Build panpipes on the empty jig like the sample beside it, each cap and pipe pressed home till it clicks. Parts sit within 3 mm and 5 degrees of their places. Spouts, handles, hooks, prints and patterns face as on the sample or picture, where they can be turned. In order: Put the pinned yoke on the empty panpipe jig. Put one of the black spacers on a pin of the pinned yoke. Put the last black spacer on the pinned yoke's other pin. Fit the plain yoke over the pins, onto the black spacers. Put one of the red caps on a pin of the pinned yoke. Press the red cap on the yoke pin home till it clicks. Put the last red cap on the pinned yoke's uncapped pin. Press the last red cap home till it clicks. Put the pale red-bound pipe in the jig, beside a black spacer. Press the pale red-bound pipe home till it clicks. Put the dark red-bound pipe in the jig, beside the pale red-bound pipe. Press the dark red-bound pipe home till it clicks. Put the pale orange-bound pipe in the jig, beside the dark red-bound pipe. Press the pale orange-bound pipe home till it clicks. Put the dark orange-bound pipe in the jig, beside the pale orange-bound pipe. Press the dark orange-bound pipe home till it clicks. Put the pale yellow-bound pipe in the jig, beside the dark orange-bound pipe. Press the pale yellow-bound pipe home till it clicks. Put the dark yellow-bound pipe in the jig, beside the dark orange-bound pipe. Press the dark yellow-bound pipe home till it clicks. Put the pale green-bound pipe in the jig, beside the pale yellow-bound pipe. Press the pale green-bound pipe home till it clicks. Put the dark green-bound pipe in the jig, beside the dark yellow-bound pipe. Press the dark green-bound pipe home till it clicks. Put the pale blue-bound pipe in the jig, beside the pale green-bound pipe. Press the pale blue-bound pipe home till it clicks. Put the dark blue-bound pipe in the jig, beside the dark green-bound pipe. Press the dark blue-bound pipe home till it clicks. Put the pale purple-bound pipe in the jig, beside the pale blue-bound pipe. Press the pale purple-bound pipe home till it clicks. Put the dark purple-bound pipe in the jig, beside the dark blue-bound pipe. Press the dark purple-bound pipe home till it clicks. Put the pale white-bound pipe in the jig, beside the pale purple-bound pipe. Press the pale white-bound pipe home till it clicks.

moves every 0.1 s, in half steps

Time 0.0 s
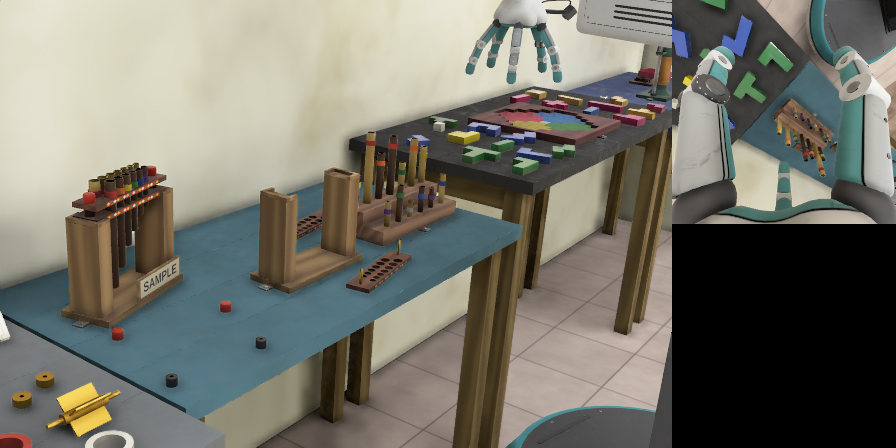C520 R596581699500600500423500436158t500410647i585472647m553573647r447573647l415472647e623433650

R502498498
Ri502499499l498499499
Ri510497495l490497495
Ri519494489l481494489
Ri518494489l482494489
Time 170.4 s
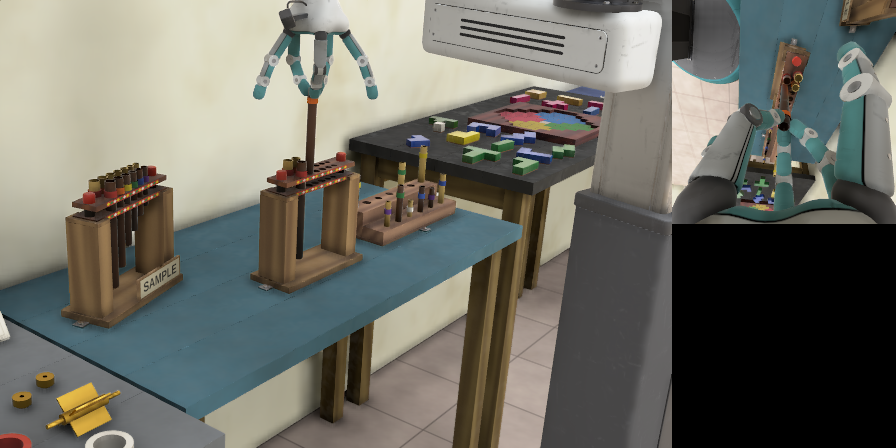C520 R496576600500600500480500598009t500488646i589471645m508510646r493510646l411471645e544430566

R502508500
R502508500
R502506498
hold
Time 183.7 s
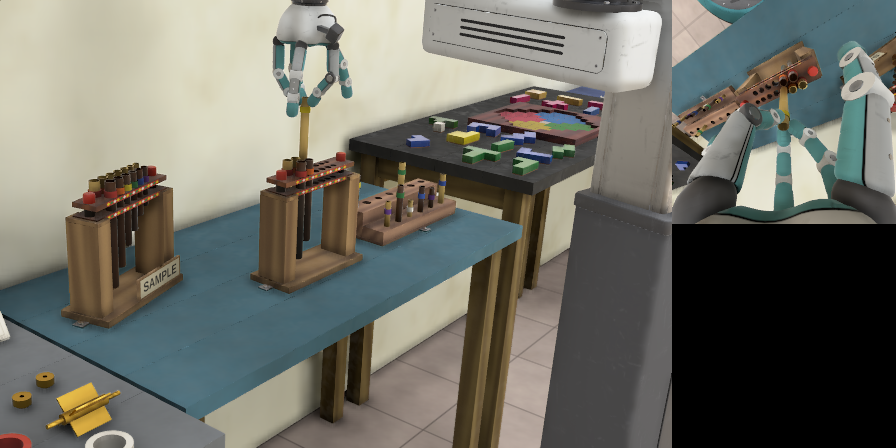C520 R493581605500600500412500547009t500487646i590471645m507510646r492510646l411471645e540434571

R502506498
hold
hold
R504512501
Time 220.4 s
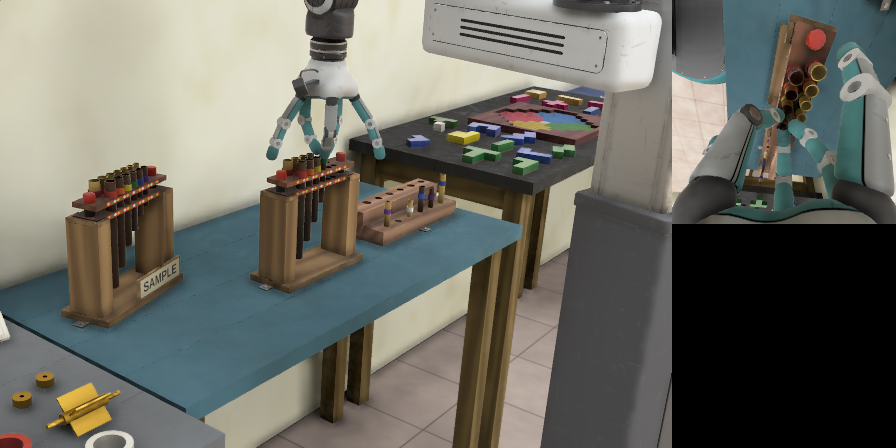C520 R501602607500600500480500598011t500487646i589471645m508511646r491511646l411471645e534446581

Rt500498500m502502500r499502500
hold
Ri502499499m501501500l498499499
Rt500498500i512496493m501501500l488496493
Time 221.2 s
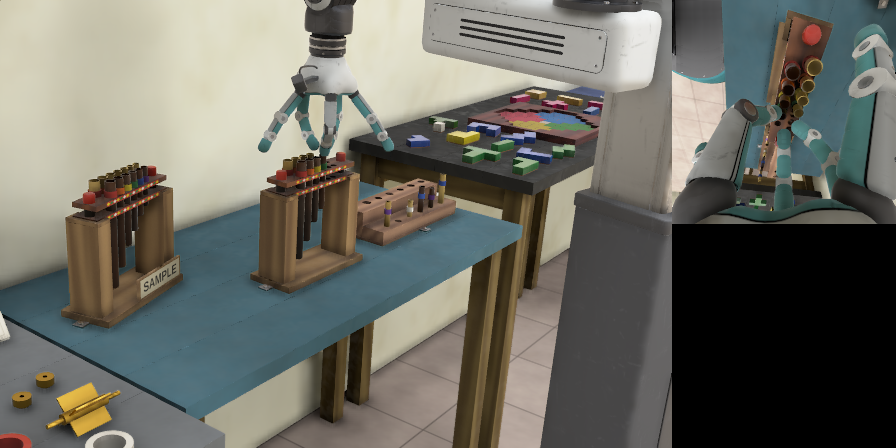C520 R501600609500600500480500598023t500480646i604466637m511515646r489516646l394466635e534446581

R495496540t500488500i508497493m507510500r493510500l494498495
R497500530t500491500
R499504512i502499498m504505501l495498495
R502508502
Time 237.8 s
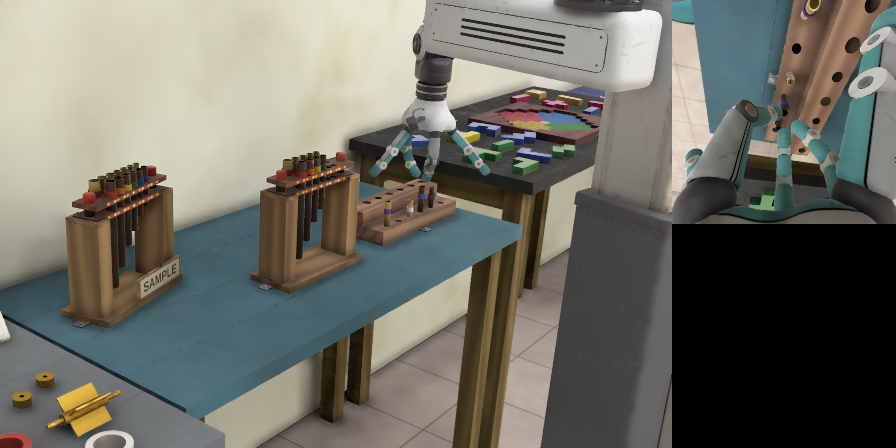C520 R551629671499600500479500598019t500483647i611464631m510514647r490514646l387464629e565479619

hold
hold
hold
R503512497
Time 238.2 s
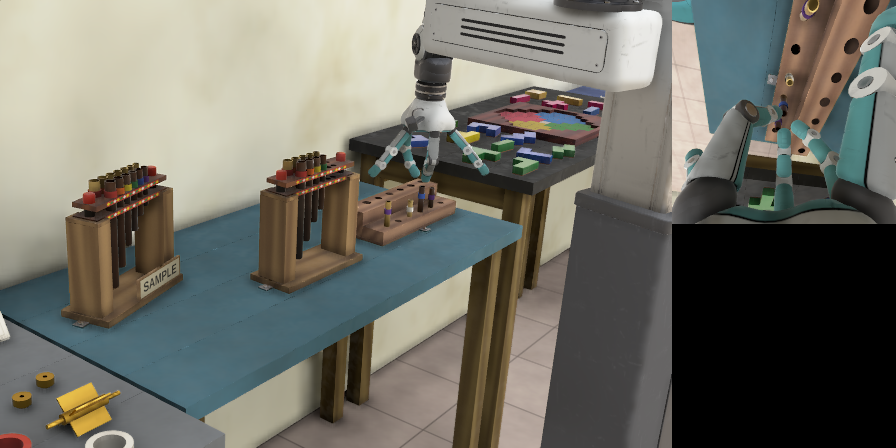C520 R551629671499600500479500598019t500483647i611464631m510514647r490514646l387464629e565479619

R505524495
R505528497
R502524498t500502500i501500499m499498500r501499500
R500516498t500505500m497495500r503496500
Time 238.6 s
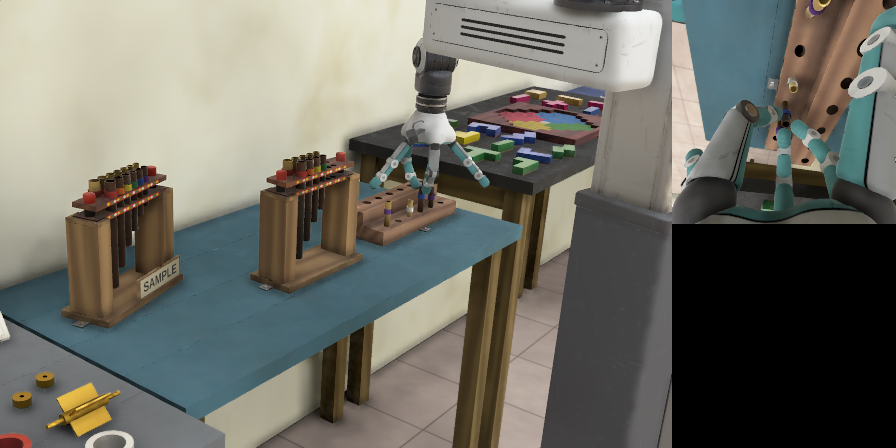C520 R552636670499600500479500598017t500483647i611464631m510513647r490514647l387464629e565484620

Rt500505500
Rt500505500i502499498m496495500r503496500
Rt500502499m498498499r501499499
Rt500507496i501499499m496494496r504495497l502500502
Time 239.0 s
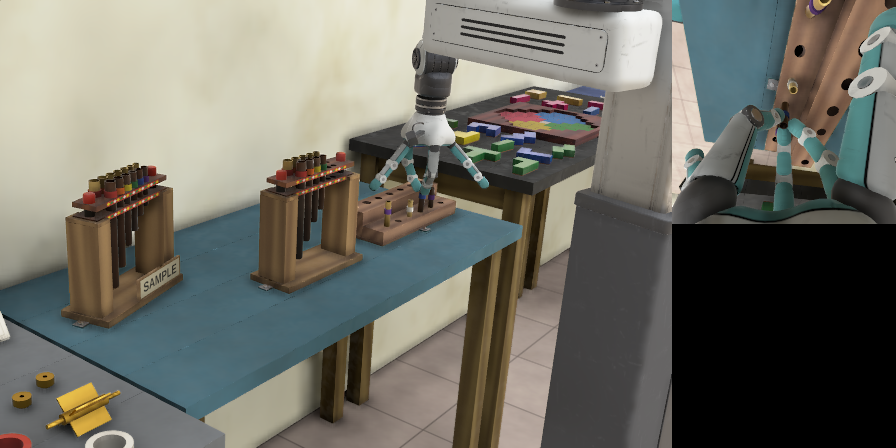C520 R551636670499600500479500598009t500487647i611464631m507510647r492511647l387464629e565485620

Rt500512492i497501502m493491492r506491493l506501505
Rt500513492i494502506m492490492r507490493
Rt500514492i494502505m492490493r507490493l506502505
R500496500i494502505l506502505
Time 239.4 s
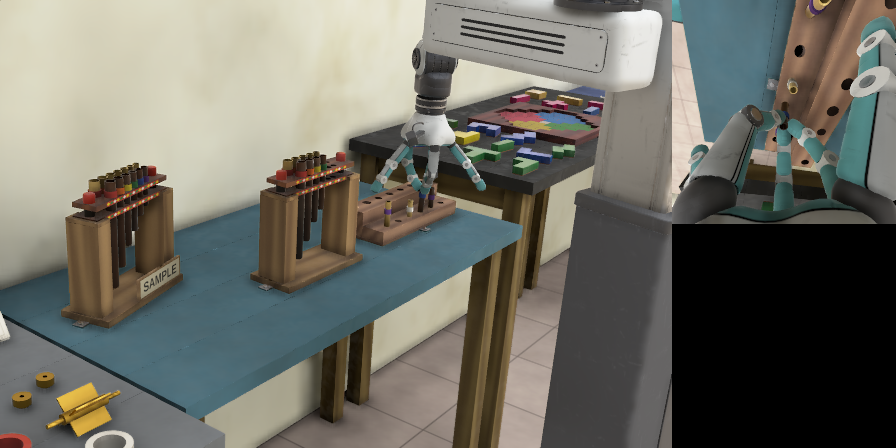C520 R551636670499600500479500598006t500489646i606465635m506509646r493509646l393465634e565485620

R500478500i494502505m493490493r507490493l506502505
R499454496i494502504l506502505
R491428484i494502504m493489492l506502504
R480412471i497501502l503501502
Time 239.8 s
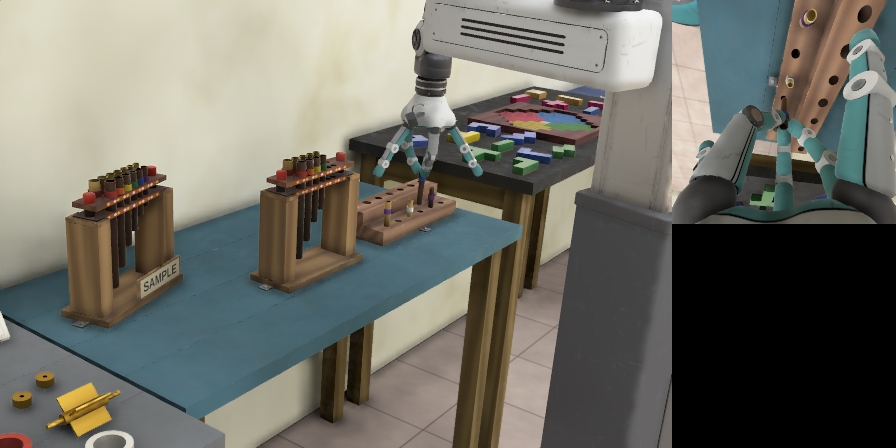C520 R550624668499600501479499598006t500489646i599468640m506509646r493509646l401468640e565476618

R464414453i496502503
R449428435i496501502l503501501
R445434428i498501501l503501502
R445434428
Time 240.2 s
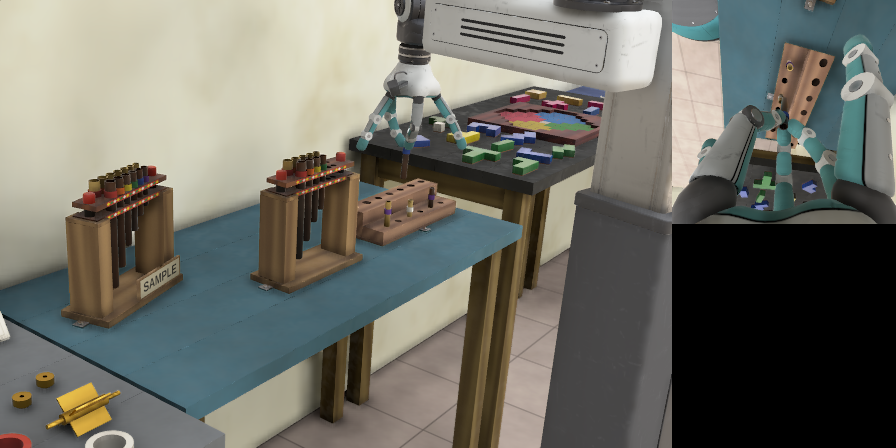C520 R539608654500600501479499598006t500489646i595469643m506509646r493509646l403468642e559459609

R445434428i498501501l504502502
R446434428l502501501
R446434430
R444434430i497501501l503501501
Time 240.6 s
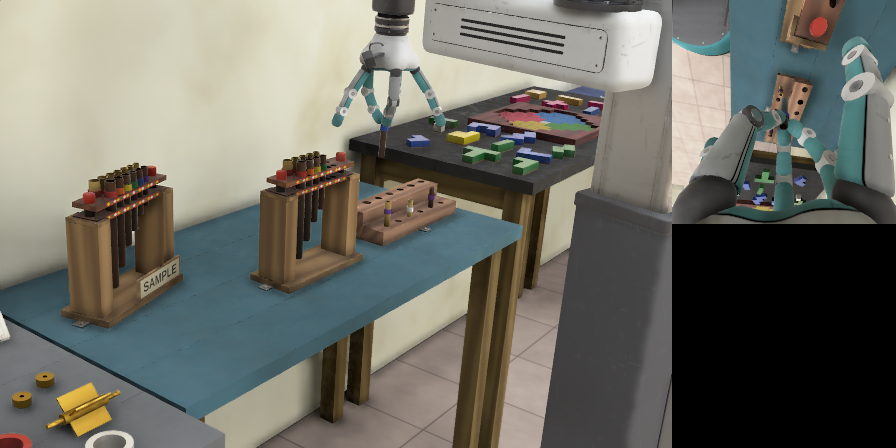C520 R527594639500600501479499598006t500489646i593470643m506509646r493509646l406470643e554444596

R444434430
R446434430
R445440428i497501501l503501501
R443454426
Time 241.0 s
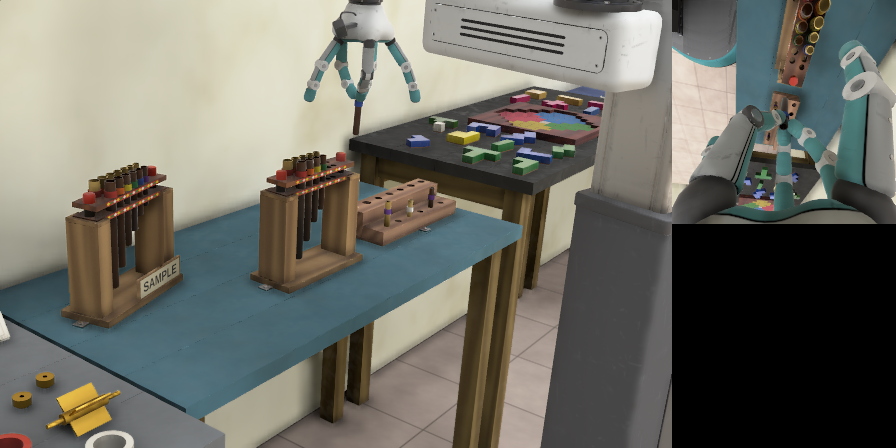C520 R514580623500600501479499598006t500489646i590471645m506509646r493509646l410471645e551433581

R445494428
R449534435
R468550460
R487546483
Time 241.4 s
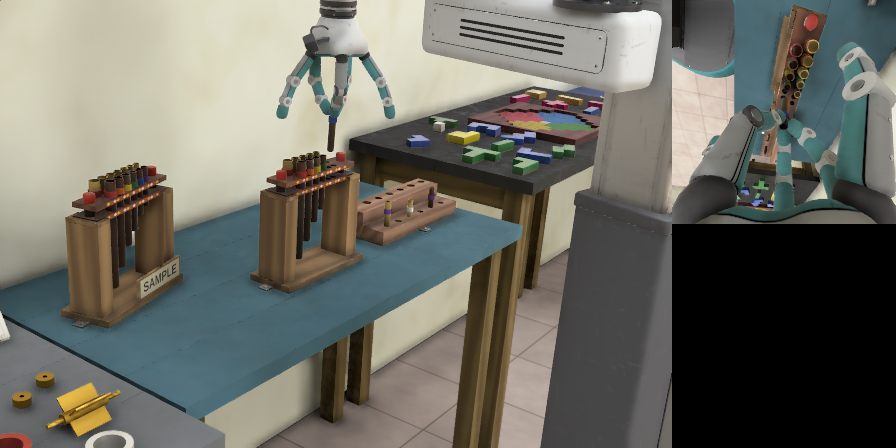C520 R504587611500600501479499598006t500489646i589471645m506509646r493509646l411471645e543435576

R501526494
R504508499
hold
R502498500
hold
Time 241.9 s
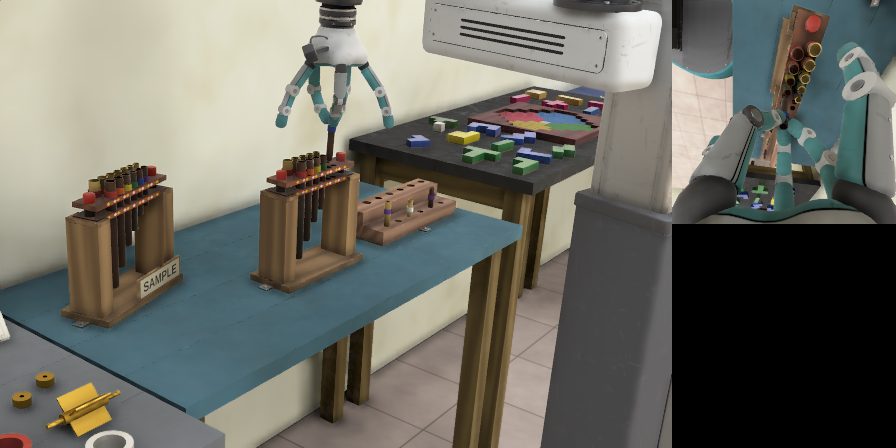C520 R504590611500600500479500598006t500489646i589471645m506509646r493509646l411471645e541438578

hold
hold
R504498501
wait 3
R502502500
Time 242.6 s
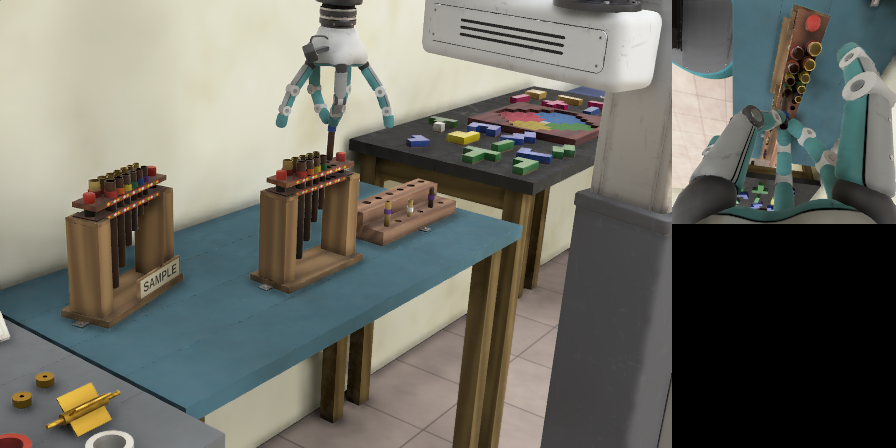C520 R505590611500600500479500598006t500489646i589471645m506509646r493509646l411471645e541437578

R500506498
R500508498
R501508496
R500510498
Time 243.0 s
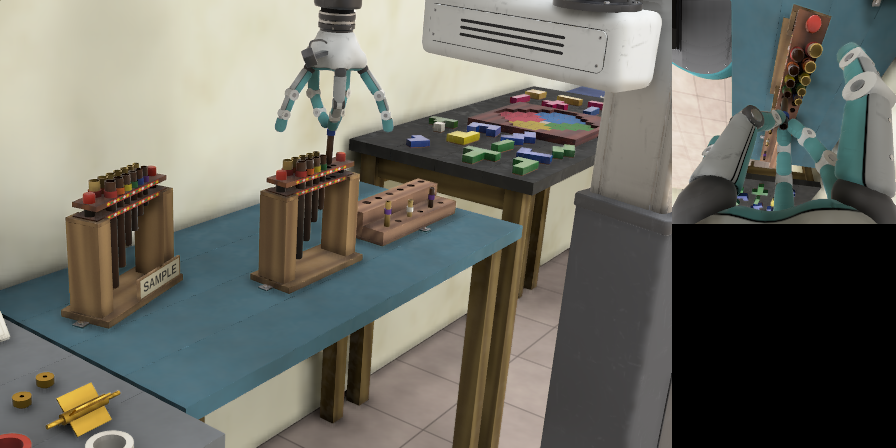C520 R504591611500600500479500598006t500489646i589471645m506509646r493509646l411471645e540439578

R502510498
R502510500
R502510500
R502508498
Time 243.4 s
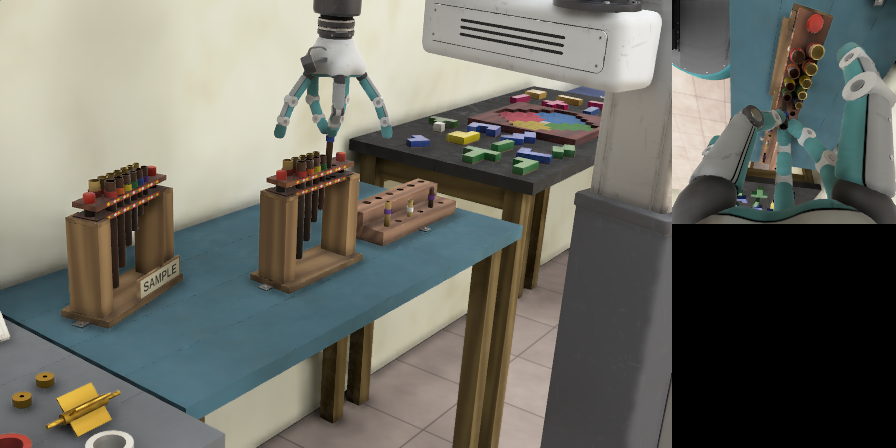C520 R504594611500600500479500598006t500489646i589471645m506509646r493509646l411471645e539441579

hold
hold
hold
R502512500
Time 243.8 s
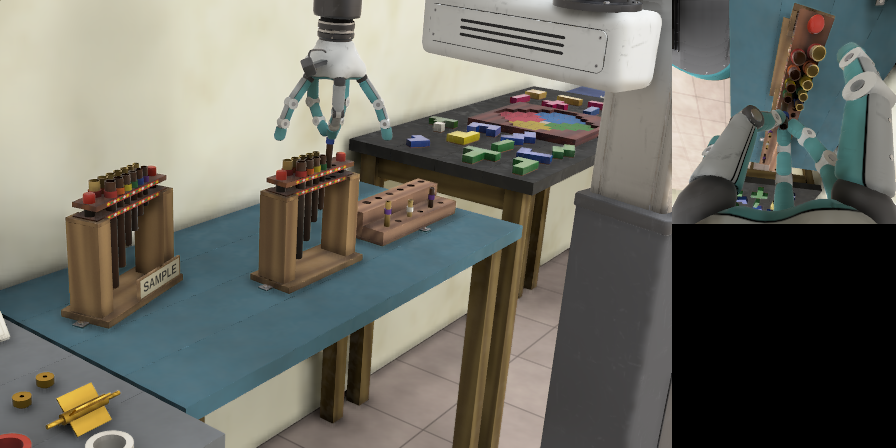C520 R504595610500600500479500598006t500489646i589471645m506509646r493509646l411471645e539441580

R502526502t500513491m493490493r508491493
R502530502
R502528500t500510494m494493495r506493495
R502518498t500503498m498497498r502497498
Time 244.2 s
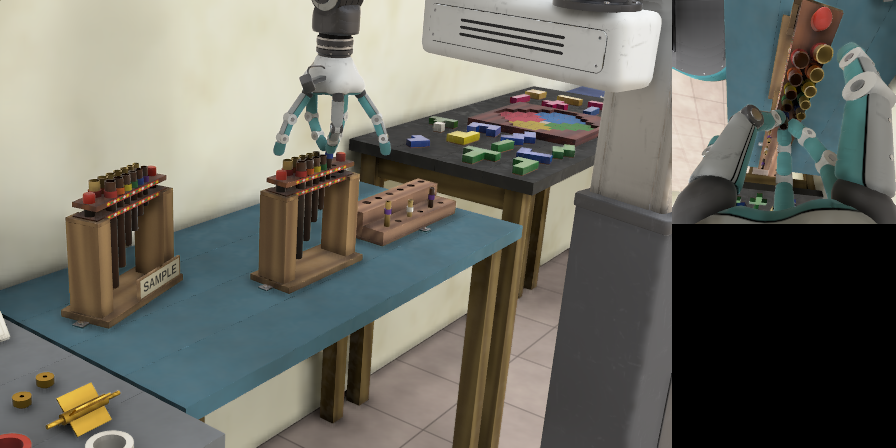C520 R504602611500600500479500598006t500489646i589471645m507509646r494510646l411471645e536446582

Rt500500501m500500499r499500500
Rt500499500m500501500
R502498500m500501500r499501500
Rt500499499
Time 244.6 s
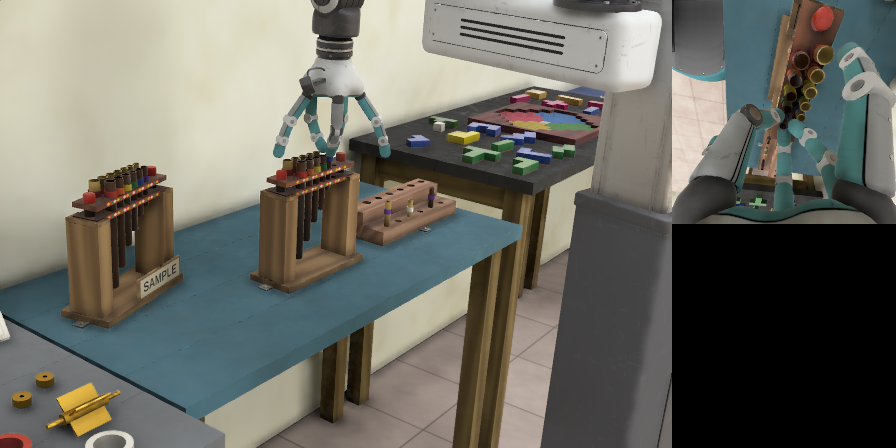C520 R504602611500600500479500598010t500487646i589471645m507510647r492511646l411471645e535446583

Rt500497500i502499499m502502500r499502500l498499499
Rt500497500
Rt500498500i503499499l497499499
Rt500499500i511496494m501502500l489496494
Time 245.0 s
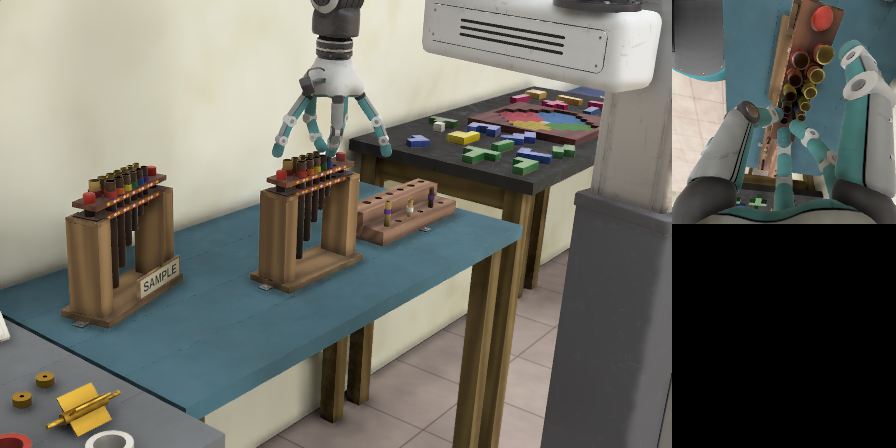C520 R504602611500600500479500598015t500484646i591470644m509512646r491512646l409470644e535446583

Ri513496492r499501500l487496492
R501492506t500496500i513496492m503504500r497504500l487496492
R499484514t500492500i512496491m505506500r495506500l488496491
R498486528t500489500i509497493m506509500r494509500l491497493
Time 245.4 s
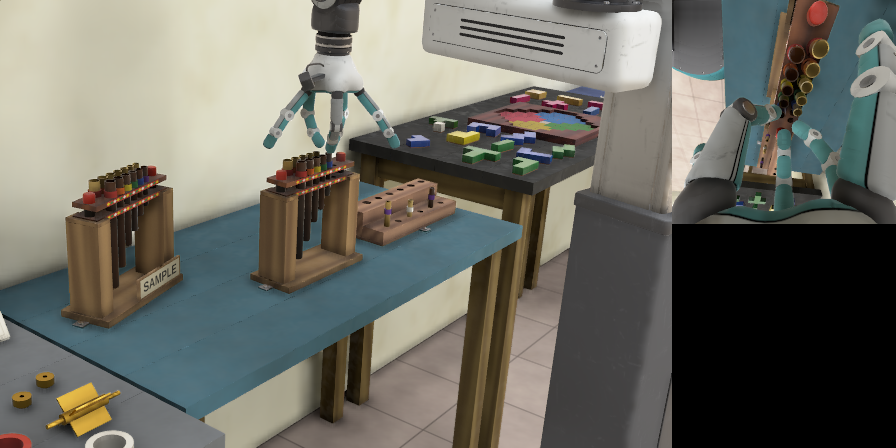C520 R503600613500600500479500598025t500479646i606465634m512516646r488516646l394465634e536446583

R495492540500502500500t500488500i507498494m507510500r493510500l493498494
R494500534t500491501i505498496m506509501r494508501l495498496
R498504516
R501508504m502503500
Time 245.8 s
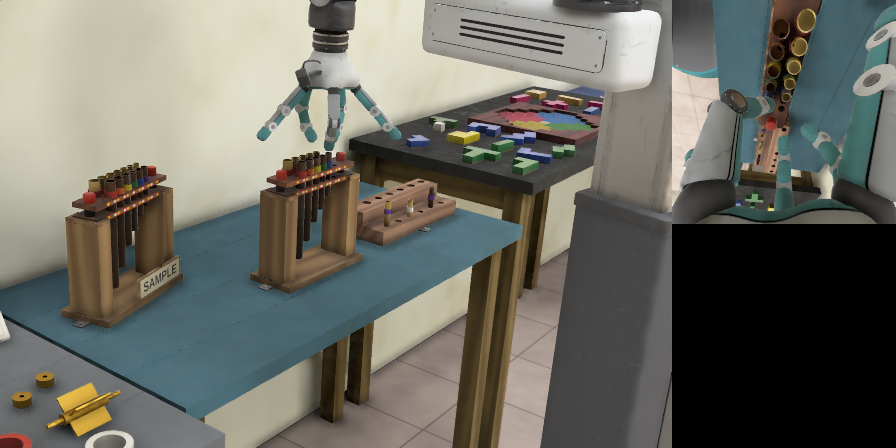C520 R502601619500600500480500598046t500469647i613463629m518525647r482525647l387463629e537447585

R502510500t500499500
R502514498
R503520497
R502522498t500498501
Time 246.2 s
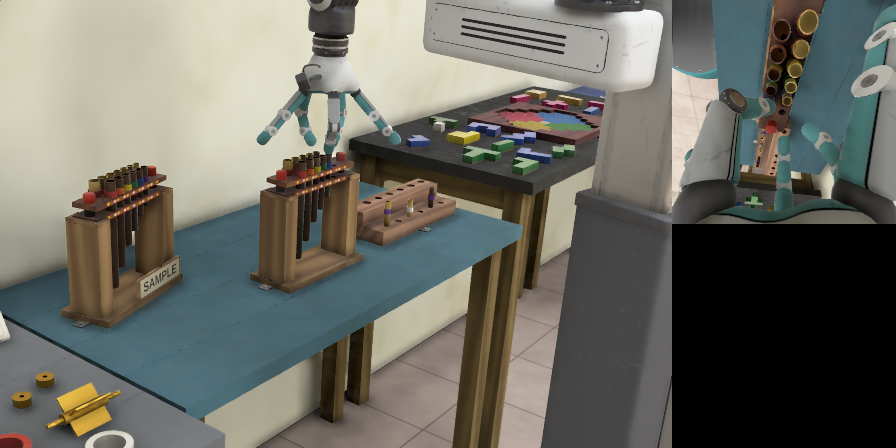C520 R502602618500600500480500598046t500471645i613463629m519526646r482525647l387463629e536449586

Rt500496502
Rt500495503
Rt500494503
R502516500t500494504
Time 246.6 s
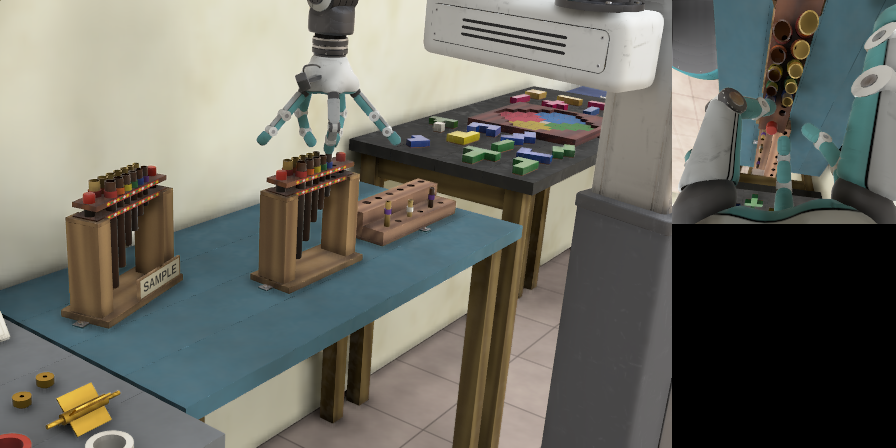C520 R502603618500600498480502598046t500471644i613463629m519526646r482525647l387463629e536450587

R502502502t500493504
R501484504t500492504r501499499
R512454511504492501500t500499501m498497500r503496499
R527424518504480501500t500507499m496494500r505493499
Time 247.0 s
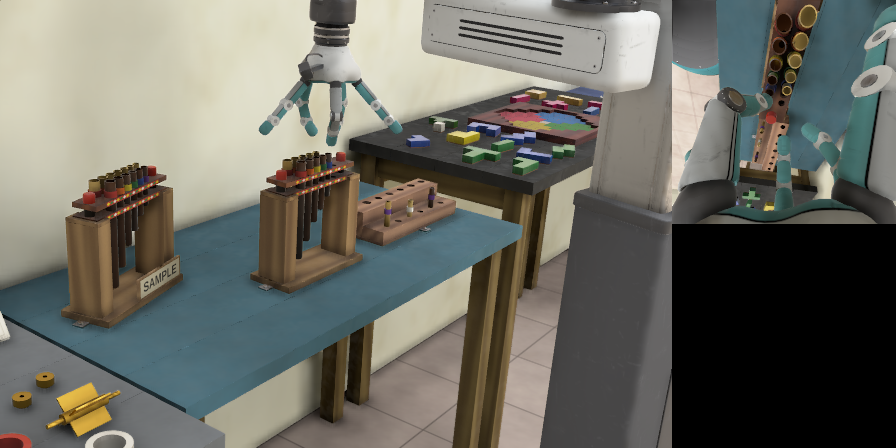C520 R503598620500600499477500597049t500465648i613463629m519526646r482524646l387463629e538446585

R547436535502468500500t500512499m494492500r506491500
R564476553500454500500t500513499m493491500r506492500
R566520560500448500500t500511500m497496500r503497500
R565550558500448500500t500505500m497496500r503497500
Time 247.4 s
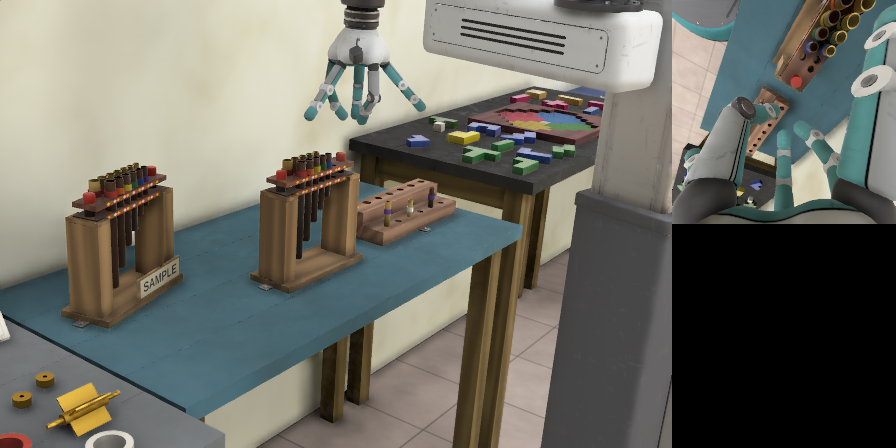C520 R516594632499600500444500583024t500480647i613463629m512517647r489516646l387463629e547442589

R561564555500450498500t500501500m500499500r500499500
R562566553502452498500t500504498i499501501m497495498r503495498l501501501
R560568551502454500500t500502500i500501500m499498500r501499500l500501500
R557572548502456500500t500503499m498498499r502498499
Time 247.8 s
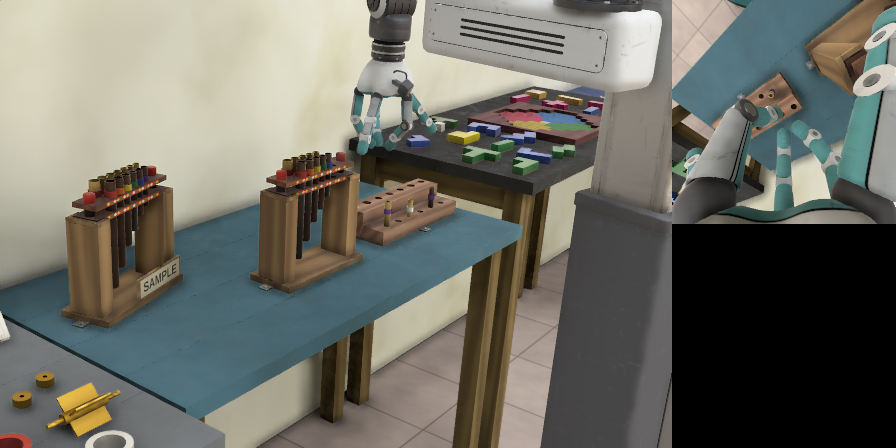C520 R529609643499600500418500557018t500483646i612464630m510514646r490513646l388464630e551454602

R542582534502468500500t500506496i497501503m496495497r503495497l503501503
R521592517502484500500t500499501i501499499m500500501r499501501l499499499
R507582506
R502558500m502502502r498503502
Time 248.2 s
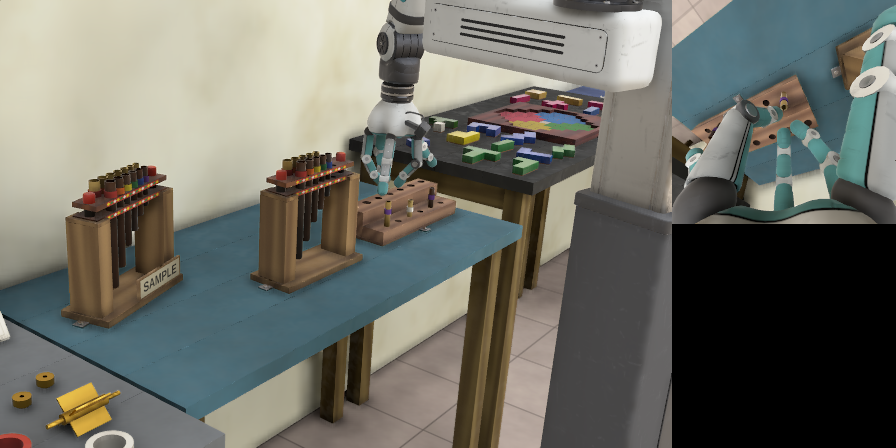C520 R533626647499600500412499548016t500484646i612464630m509513646r491513646l388464630e551470611

R500530498t500499501
R500510498500500500500
hold
hold
hold
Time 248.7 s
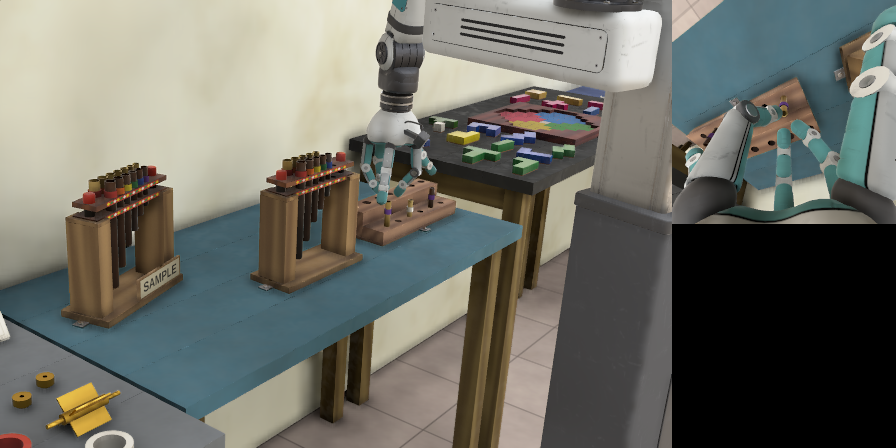C520 R533630647500600500412500548018t500483647i612463630m510514647r490514646l388463630e551473612

R502512498
R502526498
R502530498
R502524498t500502500m499499500r501499500
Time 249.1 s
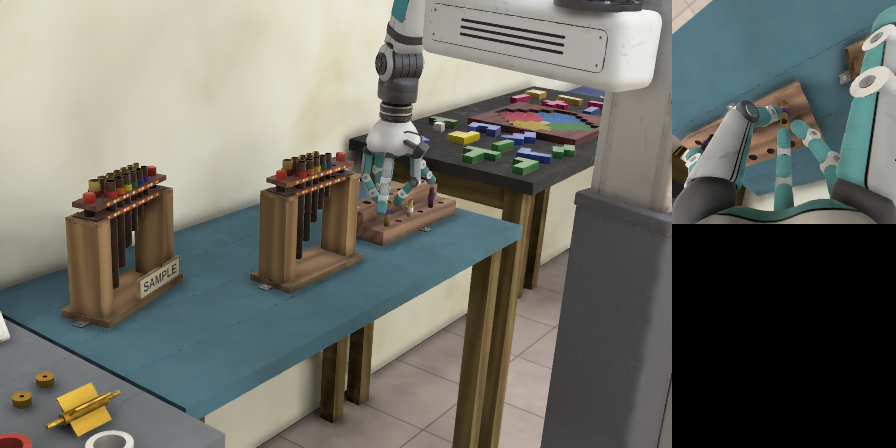C520 R533636647500600500412500548018t500483647i612463630m510514647r490514646l388463630e550478613

R502514498t500506500m497496500r503496500
hold
Rt500506500m497496500r503496500
R500500498t500502499m499498499r501499499
